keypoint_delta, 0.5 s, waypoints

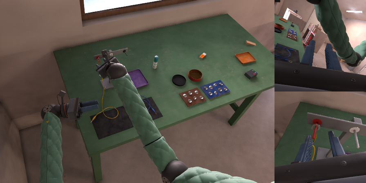R -107 876 867, -42 50 76, 72 -33 61, 37. L -112 893 615, 97 -19 16, 9 -32 -94, 24. Camera 1100, 7 78 62, 100 -9 0

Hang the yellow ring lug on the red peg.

R524470455501499500501499500 L500500500500500500500500500
